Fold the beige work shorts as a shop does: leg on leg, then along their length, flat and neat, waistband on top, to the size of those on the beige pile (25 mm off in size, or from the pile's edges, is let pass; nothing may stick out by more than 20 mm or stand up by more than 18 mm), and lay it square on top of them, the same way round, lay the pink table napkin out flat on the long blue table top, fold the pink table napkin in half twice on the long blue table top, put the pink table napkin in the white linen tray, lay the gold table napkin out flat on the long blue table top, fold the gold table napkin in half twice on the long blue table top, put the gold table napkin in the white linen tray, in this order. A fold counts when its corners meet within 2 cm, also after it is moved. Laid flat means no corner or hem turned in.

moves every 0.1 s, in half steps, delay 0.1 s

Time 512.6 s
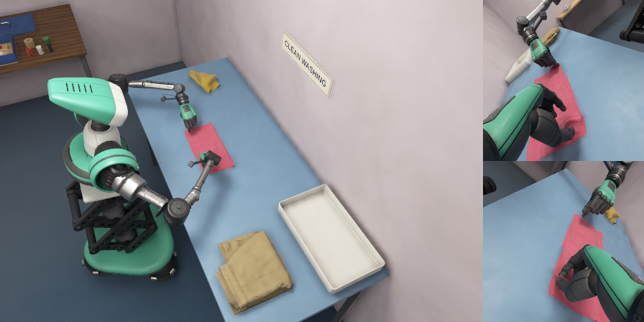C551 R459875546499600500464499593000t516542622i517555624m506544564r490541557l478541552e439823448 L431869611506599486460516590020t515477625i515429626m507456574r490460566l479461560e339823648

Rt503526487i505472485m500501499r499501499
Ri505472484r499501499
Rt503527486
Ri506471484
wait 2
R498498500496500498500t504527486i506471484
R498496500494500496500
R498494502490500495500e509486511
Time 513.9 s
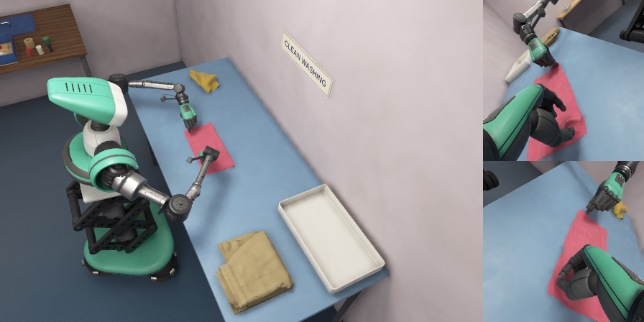C551 R458874546503600492465509593000t515543622i517554624m506545562r490543556l478542551e441820451 L431869611506599486460516590020t515477625i515429626m507456574r490460566l479461560e339822648

R496488502477500491500
R496490502477500491500
R498492502479500491500
R498492502481500491500
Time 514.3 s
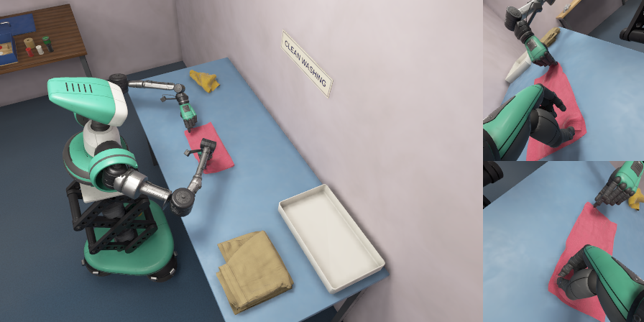C551 R458872546510596474466528590000t515544622i517554625m506545562r490543556l478542551e444818457 L431869611506599486460515590020t515477625i515429626m507456574r490460566l479461560e339822648

R496494500484500493500
R498494500486500495500
R498496500490500497500
hold
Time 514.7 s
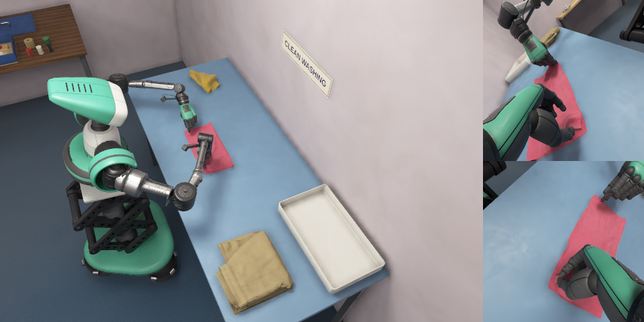C551 R458870546514592463467539586000t515544622i517555625m506545562r490543556l478542551e446816463 L431869611506599486460515590020t515477625i515429626m507456574r490460566l479461560e339822648

R500498500
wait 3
R500500500
R500502500
R500504498
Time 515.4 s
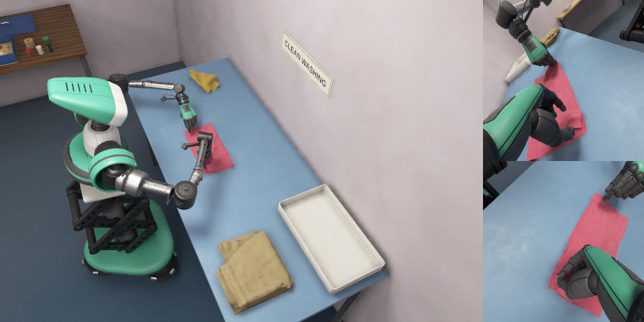C551 R458870546515591461468542585000t515544622i517555625m506545562r490543556l478542551e446816464 L431869611506599486460516590020t515477625i515429626m507456574r490460566l479461560e339822648

hold
R500504498
R500504498500498500500
R500504498
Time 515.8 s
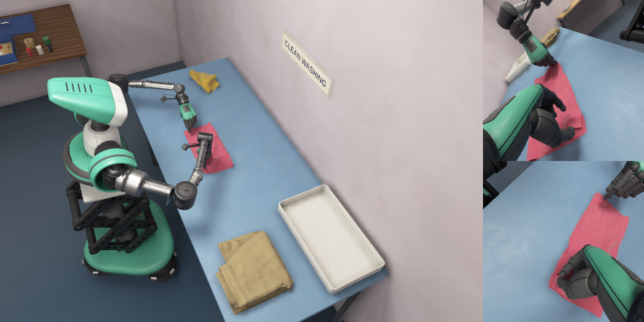C551 R458871545515591461468542585000t515544622i517554625m506545562r490543556l478542551e446816463 L431869611506599486460516590020t515477625i515429626m507456574r490460566l479461560e339822648

hold
hold
hold
R500498498t503524488i505472485m500500501r500500501
R500498496t502512495i503484493m500500504r500499504l500500502
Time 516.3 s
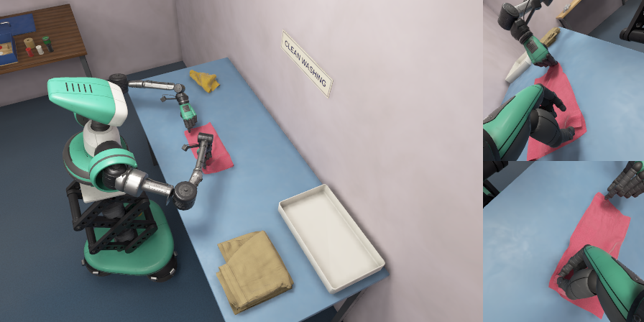C551 R458872545515591461467542584000t515544622i517554625m506545562r490543556l478542551e446816463 L431869611506599486460516590020t515477625i515429626m507456574r490460566l479461560e339822648

R502496494t500495501i500501499m500499508r500498508l501498504
R502496494t499491502i499505501r500499505l501497507
R502496494500502500500t499484502i496510500m500500506
R502498494t499489502i497507501m500500502r500500502l500499504
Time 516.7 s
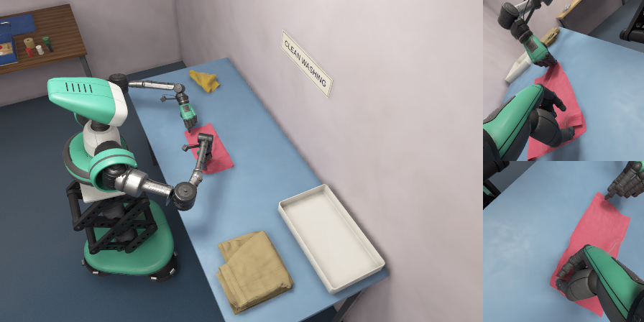C551 R458871544515591461467542584000t515538623i517558625m506544570r490541562l479539557e446816462 L431869611506599486460516590020t515477625i515429626m507456574r490460566l479461560e339822648

R502498494t500491500i498508500m500500502
R502498494t500498500i500502500m500500502r500500502
R502496494t500494500i500507500r500500502
Rt500494500i500506500
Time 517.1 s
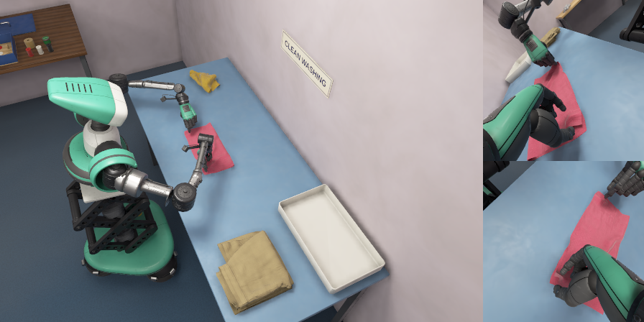C551 R459871543515591461468542585012t515528624i515565625m506544573r490541564l478539559e445816461 L431869611506599486460516590020t515477625i515429626m507456574r490460566l479461560e339822648

R500498498t500495500m500499501
hold
hold
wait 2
R502496498502500502500 L500498500
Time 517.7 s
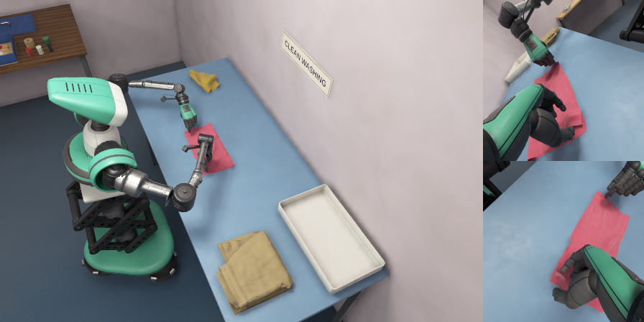C551 R459870542515591461468542585020t515522624i515571625m506543575r490541565l478539559e445816461 L431869611506599486460516590020t515477625i515429626m507456574r490460566l479461560e339822648

R502494498506500504500 L498494502
R502490498512500505500 L498490502502500500500
R502488496514500505500 L498490504504500502500
R504484494518500507500 L498488504504500502500
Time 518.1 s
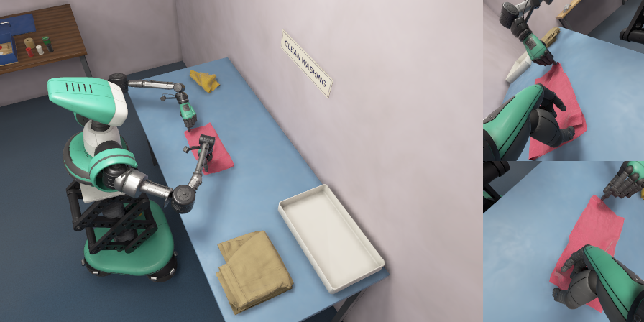C551 R459869542513593466467536587020t515522624i515571625m506543575r490541565l478539559e445816459 L431868612506599487460515591020t515477625i515429626m507456574r490460566l479461560e338822648

R506482494521500509500 L496486504504500502500
R506480496521500509500 L496484504504500502500
R504482494521500509500e490494469 L498486504504500502500
R504484494518500507500 L498488504504500502500
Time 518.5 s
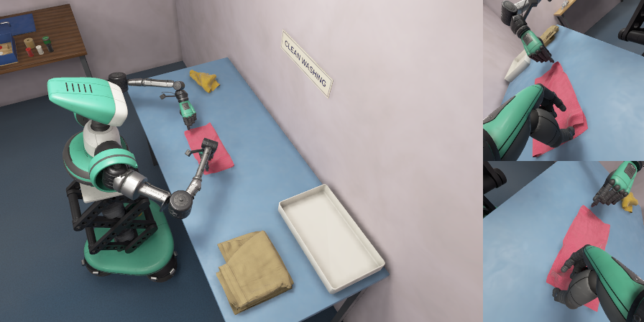C551 R460866542508597478465523591020t515522624i515571625m506543575r490541565l478539559e443816452 L430865613505599489460512591020t515477625i515429626m507456574r490460566l479461560e338821649

R504486496516500507500 L496488504
R502490498512500505500 L498490504502500502500
R504492498508500503500 L498494502
R500496498504500502500
